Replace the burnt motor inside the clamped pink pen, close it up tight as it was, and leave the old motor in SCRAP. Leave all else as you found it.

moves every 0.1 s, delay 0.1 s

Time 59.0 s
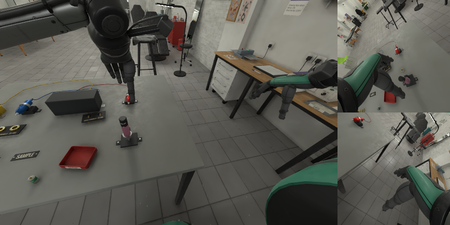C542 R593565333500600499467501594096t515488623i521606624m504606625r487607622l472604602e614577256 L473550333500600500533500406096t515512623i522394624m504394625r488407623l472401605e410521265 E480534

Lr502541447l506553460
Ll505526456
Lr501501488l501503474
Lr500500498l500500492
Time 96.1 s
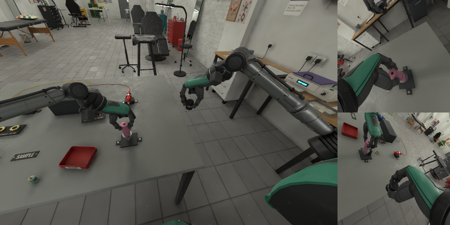C542 R526575346500600500418500557023t515527624i525564625m506566625r490543556l478542551e609559287 L459600335500600499418500443022t515472624i524436625m506434624r490460561l479460555e395542254 E480534

L499499499500457500500e495485495
L499499499500458501500r500499497l500499498
L499499499500456501500
L499498499500453501500
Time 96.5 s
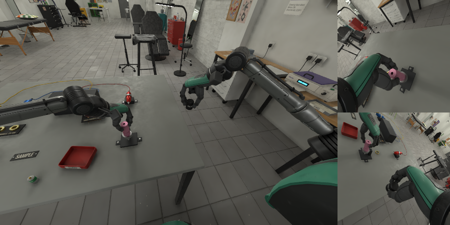C542 R526575346500600500418500557023t515527624i525564625m506566625r490543556l478542551e609559286 L459599335501600499465499407022t515471623i524435625m506433625r490459558l479460552e393535251 E480534

L499498499500449501500t501487497i498511497r499499499l500499499
L499498499500444502500
L499498499500440502500e536502533
L500498500500439502500r500499499
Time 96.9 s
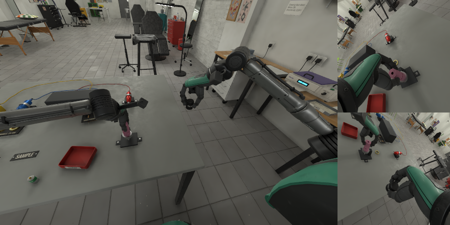C542 R526575346500600500418500557023t515527624i525564625m506566625r490543556l478542551e609559286 L459599335501600499537499407022t516471624i525435626m506433625r490458557l478458551e399536258 E480534

L499498500500439502500e546506532
L499498499499439502500
L500498499499439501500e549502525
L500500500499440501500e549489521
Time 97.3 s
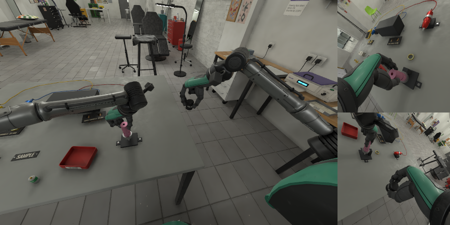C542 R526575346500600500418500557023t515527624i525564625m506566625r490543556l478542551e609559287 L459599336501600500595499467022t516472624i524437625m506434624r490457556l478458551e416539271 E480534

L500499501499446502500e546485516
L500497500499454501500
L500497500500469500500
L500500499500485500500
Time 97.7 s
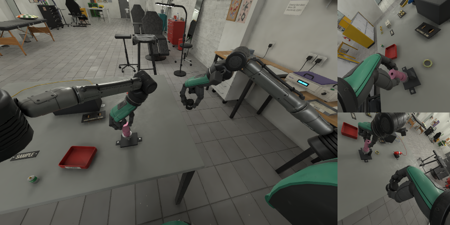C542 R526575346500600500418500557023t515527624i525564625m506566625r490543556l478542551e609559286 L459598336500600500592500538022t516473624i524437625m506435624r490457556l478458551e434536277 E480534

hold
hold
hold
Lt500485495i498508497m500507498
L499499500
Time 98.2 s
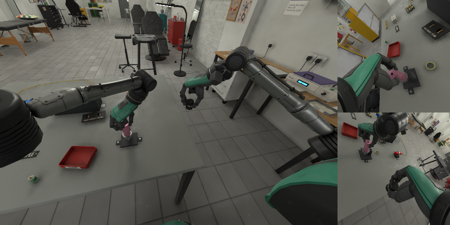C542 R526575346500600500418500557023t515527624i525564625m506566625r490543556l478542551e609559286 L459598336500600500589500545022t515473624i524437625m506435624r490457556l478458551e437538278 E480534

hold
L499499500
hold
hold
L500494500
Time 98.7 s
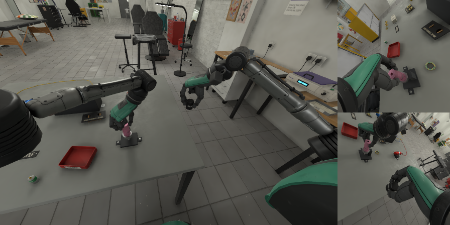C542 R526575346500600500418500557023t515527624i525564625m506566625r490543556l478542551e609559286 L459598336500600500590500544022t514472624i524437625m506434625r490457556l478458551e436538278 E480534

L500487500e500489500
L500478500e501480500
L499473498500501500500e498475498
L496474491500506500500e486472494
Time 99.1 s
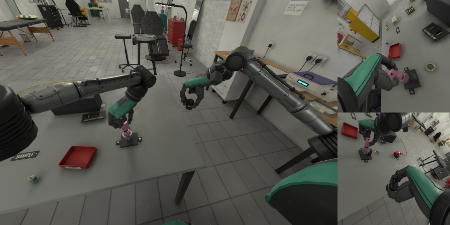C542 R526575346500600500418500557023t515527624i525564625m506566625r490543556l478542551e609558286 L459595336500600500590500544022t514472624i524437625m506434625r490457556l478458551e436534278 E480534

L492479481500512500500
L487486469500522500500
L484492461500530500500
L484499458499535500500
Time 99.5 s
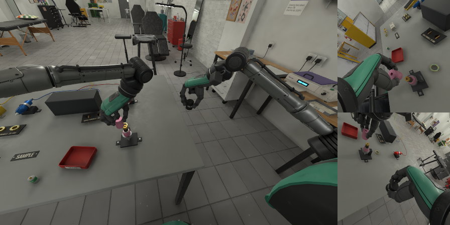C542 R526575346500600500418500557023t515527624i525564625m506566625r490543556l478542551e609559286 L456586331500600500594500533022t514472624i524437625m506434625r490457556l478458551e426524274 E480534

L486506460499537500500e454488470
L488517466499537500500t502485496i499508498e462494472
L491527473499537500500e465501473
L494537482499537499500e471509477
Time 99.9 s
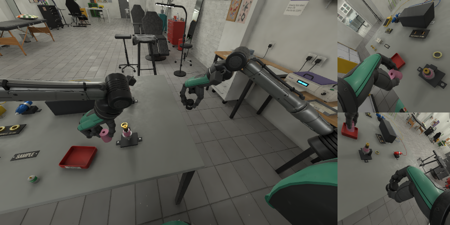C542 R526575346500600500418500557023t515527624i525564625m506566625r490543556l478542551e609559287 L450586315500600501599500484022t514472624i524437625m506434625r490457556l478458551e407519262 E480534

L497543489500536499500e478512482
L499545494500531500500
Rt502514496i498494498 L500544497500523500500
L501535499500513500500
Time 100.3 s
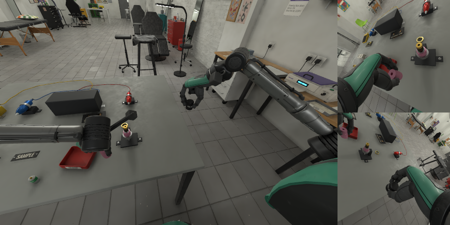C542 R526575346500600500418500557023t515527624i525564625m506566625r490543556l478542551e609559287 L448605308500600500575500434022t515472624i524437625m506434625r490457556l478458551e397523255 E480534

L500524500
L500512501
hold
L500500500
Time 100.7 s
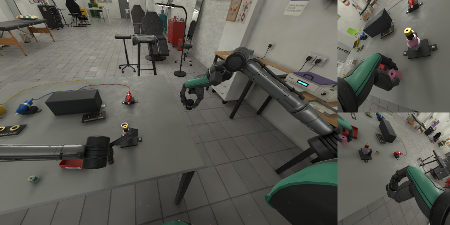C542 R526575346500600500418500557023t516528624i524565625m506565625r490543556l478542551e609559286 L448616308500600499566500425022t515472624i524437625m506434625r490457556l478458551e396529255 E480534

hold
hold
L500504500
Rt500513496 L500509500t503485496e502502503
L500511500
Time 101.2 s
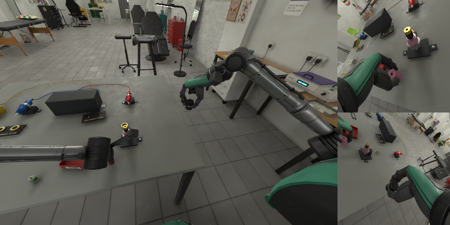C542 R526575346500600500418500557023t516528624i524565625m506565625r490543556l478542551e609559287 L448617308500600500567500426022t515472624i524437625m506434625r490457556l478458551e397530255 E480534

L500509500
L500507500
L500506500t501488497i499506498m500505498
L500503499500498500500t500496499i500502499m500502499
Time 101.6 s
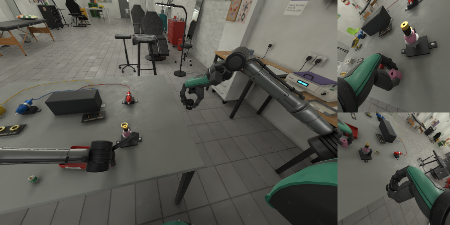C542 R526575346500600500418500557023t516527624i524565625m506565625r490543556l478542551e609559287 L448620308500600500567500426022t516473624i524437625m506435624r490457556l478458551e397531257 E480534

L500503499500497500500t500501500i500499500m500499500
L500502499500497500500t500501500i500499500m500499500
Lt500502500i500498500m500498500
L500500500t500502500i500497500m500497500
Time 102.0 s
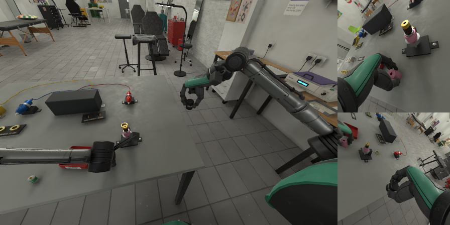C542 R526575346500600500418500557023t516527624i524565625m506565625r490543556l478542551e609559286 L448621308500600500569500428025t516475624i525436625m506433624r490457556l478458551e398532257 E480534

Lt500506500i500493500m500494500r500501501l500501501
Lt500504500i499492500r500503503l500500503
Lr500502506l500501504
Rt499513497 Lt499501500m500499500l501503504
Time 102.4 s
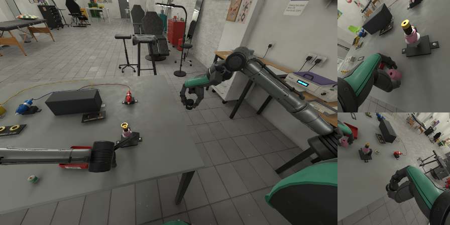C542 R526575346500600500418500557023t516527624i524565625m506565625r490543556l478542551e609559287 L448621308500600500569500428036t516479624i524428625m506427624r490460558l478459553e398532257 E480534

Lm500500501r500500503l501502504
L500497499t500499500m500499500r500500505l501501504
L500488499t500494500i500502500m500501500r500500503
L500478500500503500500t500501500i500499500m500500501r500500503
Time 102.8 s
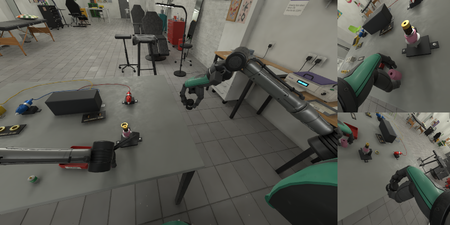C542 R526575346500600500418500557023t515527624i524564625m506565625r490543556l478542551e609559286 L448621308500600500569500428037t515479624i524427625m506427625r490460564l479461558e398532257 E480534

L500467502500513500500t500495500i500503500m500503500r500499500e488477484
L501463504500524500500t500502500i500500501m500501500r500500501e485473477
L502465508500532499500e481476470
L504471511500537499500i500499500m500499500e484482471
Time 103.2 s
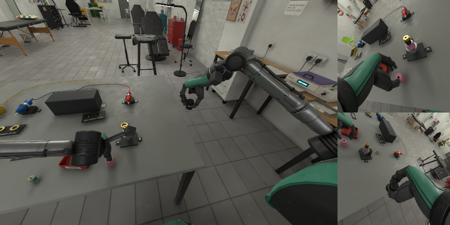C542 R526575346500600500418500557023t515527624i524564625m506565625r490543556l478542551e609559287 L448607309500600500551500414033t515476624i524428626m506429625r490460566l479461559e394524251 E480534

L505477514500539500500e486487475
L506481515500540500500e490490479
L507484517500540499500e495491486
L507485519500539499500e500489494
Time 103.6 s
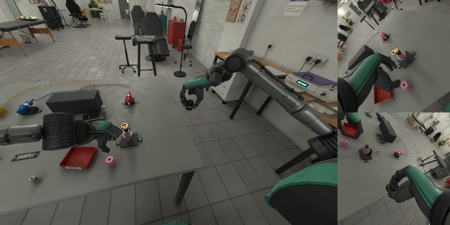C542 R526576346500600500418500557023t515527624i524564625m506565625r490543556l478542551e609559287 L451599315499600499498499400036t515478624i524427625m506428625r490460566l479461559e389519242 E480534

L507489519500536499500e504491502
L507488520501534499500e506497508
L508490520501533499500e500516511
Rt501514497 L509491521501533499500e499535514
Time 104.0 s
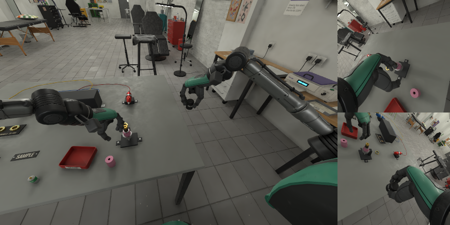C542 R526575346500600500418500557023t515527624i524564625m506565625r490543556l478542551e609558287 L454593323500600499450499414036t515478624i524427625m506428625r490460566l479461559e390515241 E480534

L508493523501532499500e503536518
L509496525501530500500
L509501522500524500500
L507507513500513500500
